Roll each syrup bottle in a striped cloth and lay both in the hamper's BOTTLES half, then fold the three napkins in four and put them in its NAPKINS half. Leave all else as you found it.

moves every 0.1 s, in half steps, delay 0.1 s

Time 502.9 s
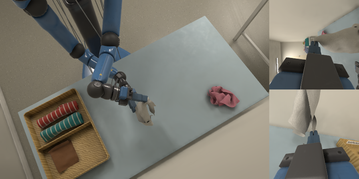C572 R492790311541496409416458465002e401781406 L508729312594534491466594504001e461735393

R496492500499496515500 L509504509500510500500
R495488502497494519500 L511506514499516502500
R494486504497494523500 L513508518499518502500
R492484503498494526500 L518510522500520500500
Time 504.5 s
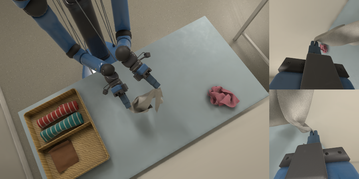C572 R484771313550526417478412459002e394783407 L523741332570539440471592526001e474771424

R488450505498492530500 L520528530503524504500
R490450506496492530500 L520528530504524502500
R490452506497492528500 L520526528504522502500
R490456506498494526500 L516524526501520503500
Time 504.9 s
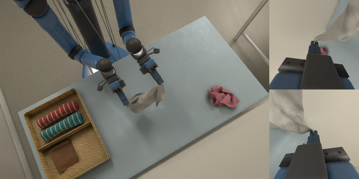C572 R482759315548537420504408460002e400781403 L528748339556542429475591534001e479778438

R491460504499494524500 L513522522501520503500
R494470504498494521500 L511518519502518501500
R494478504498496517500 L509512513502514501500
R496488503499498511500 L505508507
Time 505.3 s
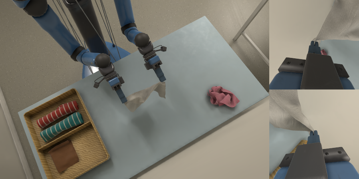C572 R480753316545543421519410462002e404779399 L530752343546543423478590537001e481780443

L501502503
hold
hold
hold
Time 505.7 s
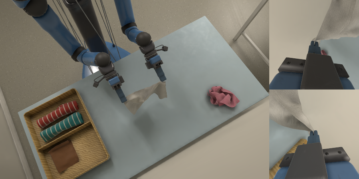C572 R480752316544544422522410462002e406778399 L530752344545544422478590538001e482780444

hold
hold
hold
hold
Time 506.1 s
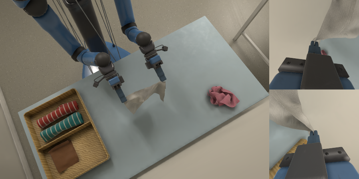C572 R480752316544544422522410462002e406778399 L530752344545544422478590538001e482780444

hold
hold
hold
hold
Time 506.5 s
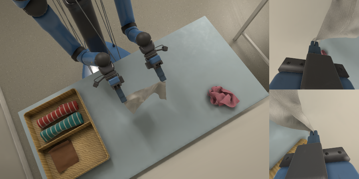C572 R480752316544544422522410462002e406778399 L530752344545544422478590538001e482780444

hold
hold
hold
hold
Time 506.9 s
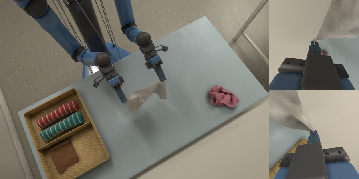C572 R480752316544544422522410462002e406778399 L530752344545544422478590538001e482780444

hold
hold
hold
hold
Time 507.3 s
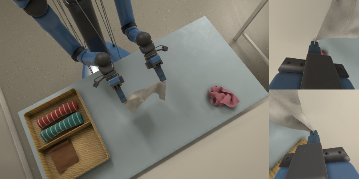C572 R480752316544544422522410462002e406778399 L530752344545544422478590538001e482780444

hold
hold
hold
hold
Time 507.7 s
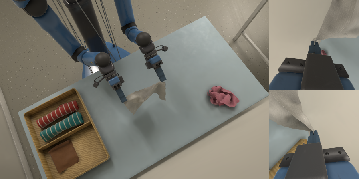C572 R480752316544544422522410462002e406778399 L530752344545544422478590538001e482780444

hold
hold
hold
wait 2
R502492501500498500500 L496508500500506500500
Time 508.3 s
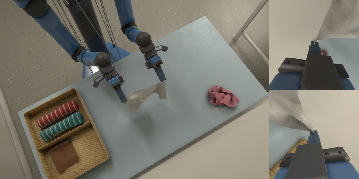C572 R480752316544544422522410462002e406778399 L530752344545544422478590538001e482780444

R504482502500494500500 L492518498502512501500
R507474504502492501500 L489528499502516501500
R509470504502490501500 L487534498502518501500
R510466507502490501500 L485540499502518501500
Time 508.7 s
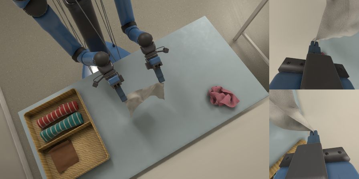C572 R481748316547545424524411462002e407777397 L528757343537545419482589541001e481781447

R510464507500490500500 L481542497502520501500
R511464505500490500500 L481540497502520501500
R511464505502490501500 L482538495502518501500
R512468508502490501500 L479534494502516501500
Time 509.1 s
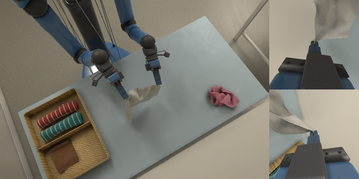C572 R483740318553545428527411464002e411774393 L525766343524546415487589544001e480783452

R513470506502490501500 L475534492502514501500
R514470507502492501500 L473534491500512500500
R515468510500492500500 L471534487500512500500
R515470510499490502500 L471530487500512500500
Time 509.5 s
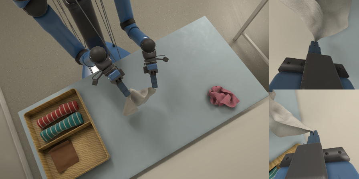C572 R486733319557546432530411464002e415771389 L519774341515547413492588546001e479784455

R513474509501492503500 L474528489500512500500
R511478505502494501500 L479522492500510500500
R509484504500494500500 L483518494500508500513
R503490504500496500500 L490508497
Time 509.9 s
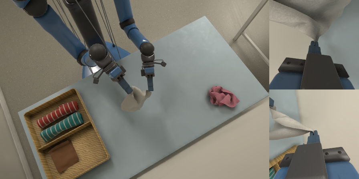C572 R489728321561547436533412466002e419767386 L514780338508547412496588547001e478784456

L496502500500502500500
hold
R500500500
hold
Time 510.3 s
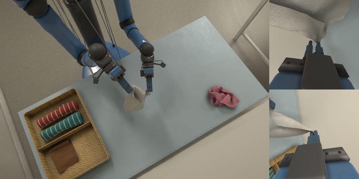C572 R489727321561547437533412466002e419767386 L513780338507547412496588547014e478784456

L502498501500500500515
hold
hold
hold
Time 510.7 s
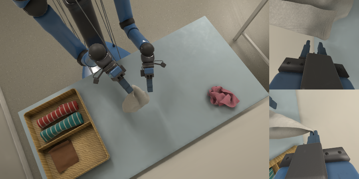C572 R489728321561547437533412466002e419767386 L513780338507547412496588547029e478784456

hold
L500500504499498506500
L500502509497496514500
L502504514497494519500
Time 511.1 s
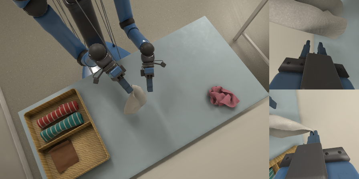C572 R489728321561547437533412466002e419767386 L513781339506546412491588546029e478784457

L503504517496492521503
L503504521495492524500
L502506523495492527500
L501506525495492529500
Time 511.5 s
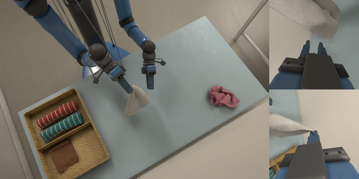C572 R489728321561547437533412466002e419767386 L514781343504544411475587542032e477785460

L503506526495492529500
L503506526495490529500
L501506525495490529500
L498506521495492529500
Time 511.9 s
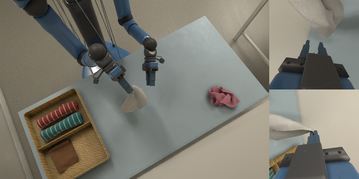C572 R489728321561547437533412466002e419767386 L514783348500541409453581536032e475786465

L497506519495492529500
L497506514495490529500
L495506513495490529500
L495506513496490530500
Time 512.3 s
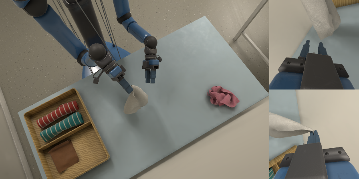C572 R489728321561547437533412466002e419767386 L514785353498537407432568528032e472786471

L495506515495490531500
L493506514493490532500
L494506513493490532500
L494506513495490533500
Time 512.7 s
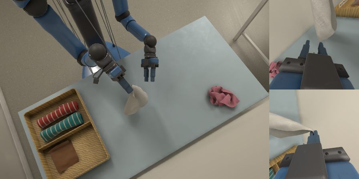C572 R489727321561547437533412466002e419767386 L512786355497532405417553520032e470786474

L494506513495490533500
L496506512495490533500
L496506512495490531500
L495504511495490529500
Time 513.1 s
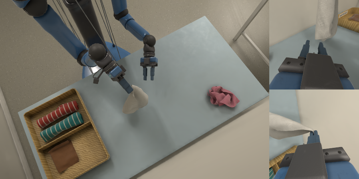C572 R489727321561547437533412466002e419767386 L511787358497527404405528511032e467786478

L495504511493492528500
L497504510494492526500
L498504508496492525500
L497502505496494521500
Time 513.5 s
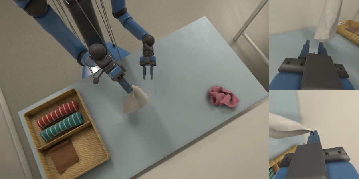C572 R489727321561547437533412466002e419767386 L510788360498522403400508503032e464786481

L498502504496494516500
L499500502497496510500
hold
hold
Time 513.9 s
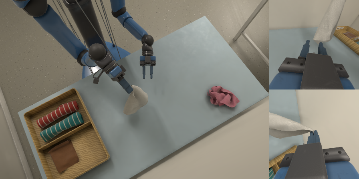C572 R489727321561547437533412466002e419767386 L510789361499520402400500501032e464786482

hold
hold
hold
hold
hold
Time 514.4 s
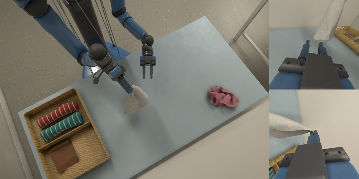C572 R489727321561547437533412466002e419767386 L510789361499520402400500501032e464786482

hold
hold
hold
hold
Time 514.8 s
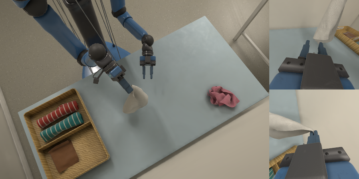C572 R489727321561547437533412466002e419767386 L510789361499520402400500501032e464786482

R500498500500494500500 L499500497500504500500
R499498502500488500500 L498498495497508501503
R499498502500482500500 L498498490497510501500
R499498502500480500500 L496498485497512501500
